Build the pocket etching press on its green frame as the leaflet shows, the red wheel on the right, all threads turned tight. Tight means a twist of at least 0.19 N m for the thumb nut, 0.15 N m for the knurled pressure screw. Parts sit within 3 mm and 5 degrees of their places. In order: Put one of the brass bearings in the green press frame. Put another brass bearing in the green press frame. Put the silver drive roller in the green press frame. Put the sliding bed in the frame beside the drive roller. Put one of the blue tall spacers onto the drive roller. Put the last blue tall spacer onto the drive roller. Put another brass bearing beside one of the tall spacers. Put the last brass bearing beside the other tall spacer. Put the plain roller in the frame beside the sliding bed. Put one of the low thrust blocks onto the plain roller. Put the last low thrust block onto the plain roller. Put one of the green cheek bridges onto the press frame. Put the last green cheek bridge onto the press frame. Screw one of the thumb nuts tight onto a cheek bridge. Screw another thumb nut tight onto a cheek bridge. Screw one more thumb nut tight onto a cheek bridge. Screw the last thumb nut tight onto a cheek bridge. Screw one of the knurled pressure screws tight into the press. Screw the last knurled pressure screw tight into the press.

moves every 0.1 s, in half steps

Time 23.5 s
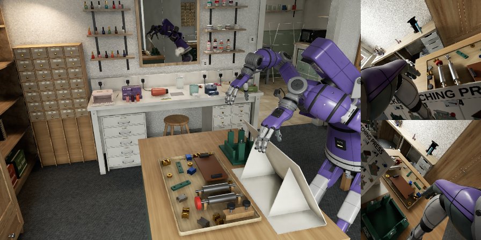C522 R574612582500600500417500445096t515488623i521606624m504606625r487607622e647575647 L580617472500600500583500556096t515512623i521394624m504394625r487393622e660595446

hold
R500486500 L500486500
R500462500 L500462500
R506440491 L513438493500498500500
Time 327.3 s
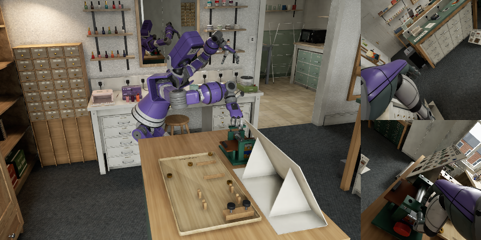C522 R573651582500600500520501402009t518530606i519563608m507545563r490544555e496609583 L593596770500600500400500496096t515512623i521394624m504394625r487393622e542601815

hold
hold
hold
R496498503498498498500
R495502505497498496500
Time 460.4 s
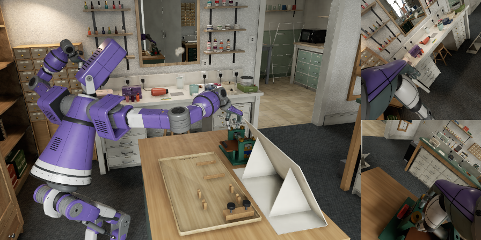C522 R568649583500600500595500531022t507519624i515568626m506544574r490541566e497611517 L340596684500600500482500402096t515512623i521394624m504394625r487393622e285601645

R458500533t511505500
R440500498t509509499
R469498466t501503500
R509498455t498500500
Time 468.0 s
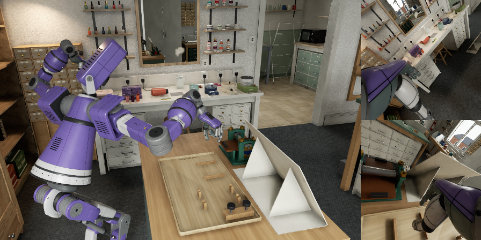C522 R535645534500600500590500456025t514520624i515575625m506544574r490540566e475620483 L340596684500600500482500402096t515512623i521394624m504394625r487393622e285601645

R468512394500486502500e399508426
R476514393500486500500e403522444
R486514391500486500500e410526457
R494514391500486500500e421534471
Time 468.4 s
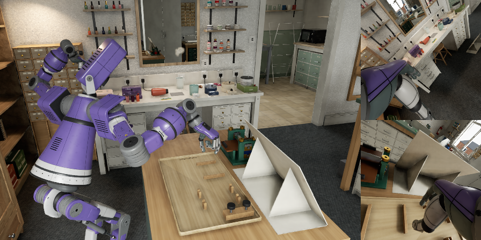C522 R530647511500600500594500466025t514520624i515575625m506544574r490540566e454623470 L340596684500600500482500402096t515512623i521394624m504394625r487393622e285601645

R500514390500484500500e433534481
R506516389500484500500e444526487
R508514388500486500500e457512490
R517512392500488500500e474508495
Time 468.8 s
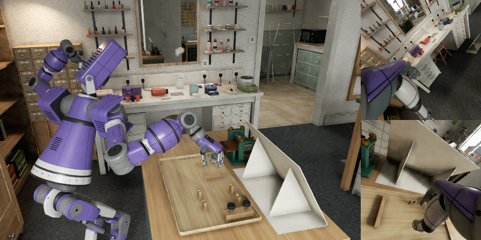C522 R531650487499600501597501477025t514520624i515575625m506544574r490540566e441629467 L340596684500600500482500402096t515512623i521394624m504394625r487393622e285601645

R525514393498486500500e494504499
R534516393498486498500e511498502
R537514399500488498500e522498506
R535514403500488498500
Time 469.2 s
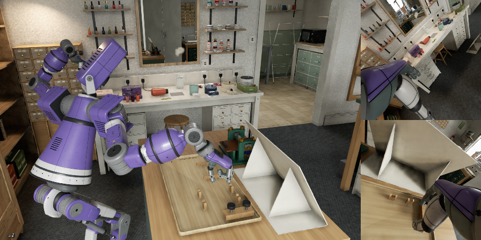C522 R537653464499600501599501487025t514520624i515575625m506544574r490540566e443629468 L340596684500600500482500402096t515512623i521394624m504394625r487393622e285601645

R533514410498488500500
R527510431498492500500
R519506453498494498500
R510502478
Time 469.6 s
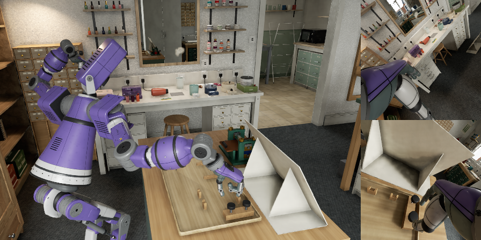C522 R543656448499600501600501494025t514520624i515575625m506544574r490540566e451626470 L340596684500600500482500402096t515512623i521394624m504394625r487393622e285601645

hold
hold
hold
R500516502
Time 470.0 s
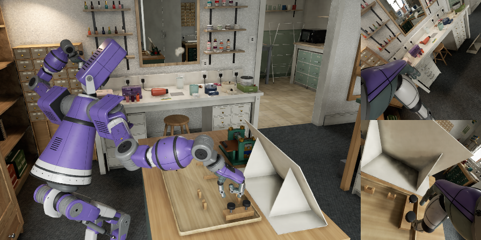C522 R543656447500600500600500494025t514520624i515575625m506544574r490540566e452626470 L340596684500600500482500402096t515512623i521394624m504394625r487393622e285601645

R501534504
R500540502
R500538502
R500534500
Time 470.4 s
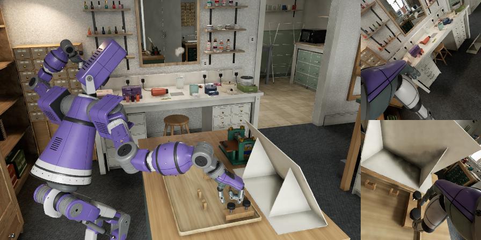C522 R543664448499600500600500494025t514520624i515575625m506544574r490540566e451630470 L340596684500600500482500402096t515512623i521394624m504394625r487393622e285601645

R500528500
R500516500
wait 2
Rt501502500i500498500
Rt501504500i500496500
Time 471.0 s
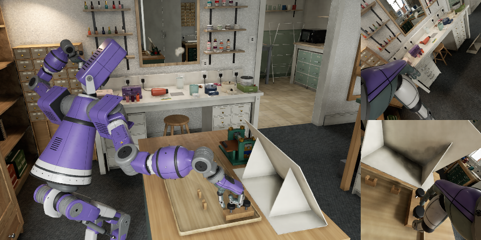C522 R543667448500600500600500494025t514520624i515575625m506544574r490540566e450632471 L340596684500600500482500402096t515512623i521394624m504394625r487393622e285601645

hold
Rt500503500i500496500
Rt500503500i500496500
hold
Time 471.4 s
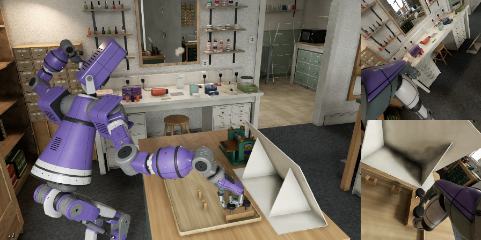C522 R543667448500600500600500494018t515524624i516569625m506544574r490540566e450632471 L340596684500600500482500402096t515512623i521394624m504394625r487393622e285601645

Rt500503500i500496500
Rt500503500i500496500
Rt500500501i500501500
Rt500502499i500497499
Rt500507498i500492498m500500497r500500498
